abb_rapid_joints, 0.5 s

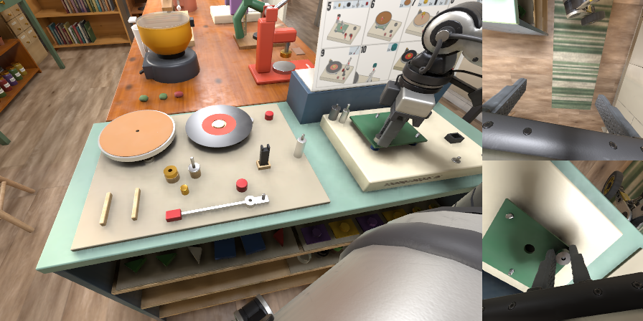R joints 88 112 -87 118 -89 91 155, 245 -496 78, 0 0 -100, -52 86 0, 22. L joints 136 85 -106 125 111 -112 103, 290 350 209, -1 0 -100, -87 50 0, 110. Torso joints 325. Base. Head -32 48. Camera 107 -41 396, 57 -36 -74, -53 -85 0
T_ROB_R: MoveAbsJ [87.9,112.1,-86.9,118.0,-88.8,90.7,154.7], vmax, fine, tool0;
T_ROB_R: g_MoveTo 22.3;
T_ROB_L: MoveAbsJ [135.5,85.4,-106.1,124.9,111.0,-111.8,103.0], vmax, fine, tool0;
T_ROB_L: g_MoveTo 110.0;
Set_torso [324.5];
Set_base [0.0,0.0,0.0];
Set_head [-32.0,47.9];

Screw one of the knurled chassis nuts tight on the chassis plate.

T_ROB_R: MoveAbsJ [89.3,112.2,-88.1,118.2,-89.1,91.0,166.1], vmax, fine, tool0;
T_ROB_R: g_MoveTo 0.0;
Set_head [-31.8,47.9];
